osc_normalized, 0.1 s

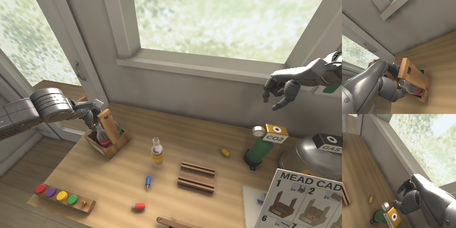R 373 -340 362, 0 0 -100, 99 17 0, 11, tips 15 29 124, 15 65 126, 6 44 74, -10 40 66, -22 39 60. L 476 262 205, 0 0 -100, -100 -4 0, 33, tips 14 -23 124, 24 -71 125, 6 -71 125, -10 -41 64, -22 -40 58. Base. Head -5 46. Camera 72 -8 653, 69 -6 -72, -9 -100 0

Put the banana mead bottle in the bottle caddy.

[0.000, 0.000, 0.000, 0.000, 0.000, 0.000, 0.78, 0.000, 0.000, 0.000, 0.000, 0.000, 0.000, 0.000, 0.000, 0.000, 0.000, 0.000, 0.000, 0.000, 0.000, 0.000, -0.003, -0.001, 0.145, 0.000, -0.001, -0.006, 0.05, 0.000, 0.007, 0.000, 0.000, -0.006, 0.000, 0.000, -0.006, 0.000, 0.000, 0.000, 0.006, 0.000, 0.000, 0.000, 0.000, 0.000, 0.000, 0.000, 0.000]
